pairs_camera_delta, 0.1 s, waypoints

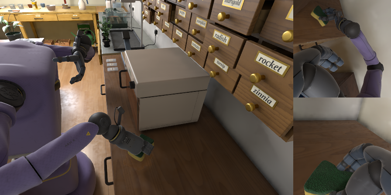R -19 186 631, 21 47 86, 84 37 -41, 37, tips 17 13 106, 26 66 107, 7 66 107. L -315 -106 633, -52 48 -70, -64 -76 -5, 83, tips 17 11 104, 26 -92 107, 7 -92 107. Camera 599, 3 -79 -61

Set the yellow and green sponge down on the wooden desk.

R: position x=+52 y=-1 z=+6 rotation rx=-0.6 ry=+3.6 rz=+2.7 grip=-14 thumb thumb_x=+0 thumb_y=+6 thumb_z=+0 index index_x=+0 index_y=-4 index_z=-1 middle middle_x=+0 middle_y=-3 middle_z=+0 | L: position x=-1 y=+0 z=+0 rotation rx=-0.1 ry=+0.1 rz=-0.1
